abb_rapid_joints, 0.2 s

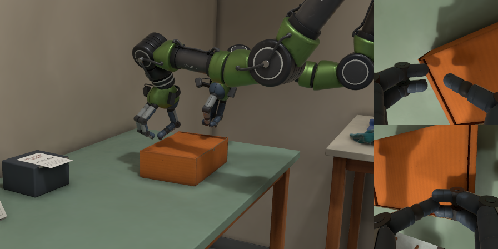R joints -4 9 89 61 -86 87, 560 -47 115, 19 36 -91, 9 -93 -35, 0, tips 0 -4 129, 12 4 130, -12 4 130. L joints -7 28 69 27 -102 73, 635 126 105, 15 17 -97, -44 -87 -22, 19, tips 0 18 130, 12 -17 130, -12 -17 130. Torso joints 711. Base. Camera -36 1316 455, 42 -88 -22, -90 -44 3
T_ROB_R: MoveAbsJ [-3.6,9.1,88.5,60.5,-85.6,87.2], vmax, fine, tool0;
T_ROB_R: g_MoveTo 0.0;
T_ROB_R: Set_thumb [0.0,-4.2,128.6];
T_ROB_R: Set_index [11.5,4.0,130.3];
T_ROB_R: Set_middle [-11.5,4.1,130.4];
T_ROB_L: MoveAbsJ [-7.3,27.9,68.6,27.3,-102.1,73.3], vmax, fine, tool0;
T_ROB_L: g_MoveTo 18.6;
T_ROB_L: Set_thumb [0.0,18.3,129.6];
T_ROB_L: Set_index [11.5,-17.3,130.4];
T_ROB_L: Set_middle [-11.5,-17.4,130.2];
Set_torso [710.6];
Set_base [0.0,0.0,0.0];

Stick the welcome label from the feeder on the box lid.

T_ROB_R: MoveAbsJ [3.1,22.9,67.9,67.2,-92.6,84.1], vmax, fine, tool0;
T_ROB_R: Set_thumb [0.0,-3.6,128.4];
T_ROB_R: Set_index [11.5,3.3,129.9];
T_ROB_R: Set_middle [-11.5,3.4,130.0];
T_ROB_L: MoveAbsJ [-5.9,25.5,73.0,9.7,-104.1,50.5], vmax, fine, tool0;
T_ROB_L: g_MoveTo 19.8;
T_ROB_L: Set_thumb [0.0,18.8,129.1];
T_ROB_L: Set_index [11.5,-18.1,130.4];
T_ROB_L: Set_middle [-11.5,-18.2,130.1];
Set_base [0.1,-0.1,0.0];
